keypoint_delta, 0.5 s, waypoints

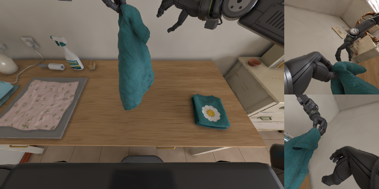R 85 152 437, -55 76 35, -65 -65 41, 50, tips 12 8 105, 18 71 105, 4 70 105, -10 71 102, -23 72 92. L -58 102 391, 47 83 31, -69 56 -45, 0, tips 14 -30 106, 18 -42 106, 3 -40 107, -10 -38 102, -23 -39 92. Base. Head 0 54. Camera 1403, 0 81 58, 100 0 0

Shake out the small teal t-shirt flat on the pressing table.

R566514475503502498497497502t500500500i499500500m500501500r500500500l500500500 L506491499t505460477i497522489m501513492r500500500l500500500 B500500500
